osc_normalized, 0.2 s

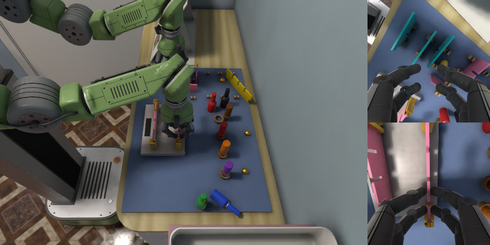R 532 -79 950, 4 1 -100, 100 1 4, 5, tips 18 -10 146, 18 10 146, -18 10 146, -18 -10 146. L 505 170 984, -1 0 -100, 82 57 0, 26, tips 18 21 146, 18 -21 147, -18 -21 147, -18 21 146. Base. Camera 531 -461 1570, 2 55 -83, 100 -1 2

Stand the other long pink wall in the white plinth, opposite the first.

[-0.008, -0.017, 0.104, 0.000, 0.000, 0.000, 0.88, 0.000, 0.000, 0.000, 0.000, 0.000, 0.000, 0.000, 0.006, 0.002, 0.000, -0.006, 0.002, 0.141, -0.061, -0.050, -0.001, -0.004, 0.512, 0.59, 0.000, 0.000, 0.000, 0.000, 0.000, 0.000, 0.000, 0.000, 0.000, 0.000, 0.000, 0.000, 0.000, 0.000, 0.000]
